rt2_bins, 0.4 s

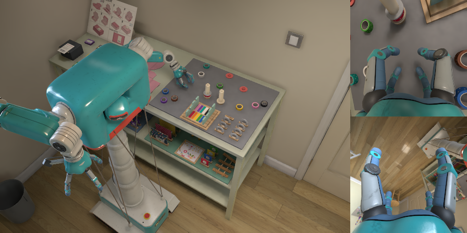R 317 -385 509, 0 0 -100, 0 100 0, 126, tips 0 -73 123, 72 0 123, 0 72 123, -72 0 123. L 79 575 58, 58 10 -80, 40 -90 18, 53, tips 0 33 123, 33 0 123, 0 -33 123, -33 0 123. Base. Camera 913 -646 1443, -40 52 -75, 81 58 -3

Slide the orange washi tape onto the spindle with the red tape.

0 128 128 128 128 128 128 0 128 128 128 128 128 128 128 128 128 128 128 128 92 159 124 123 184 126 147 128 128 128 128 128 128 128 128 128 128 128 128 128 128 128
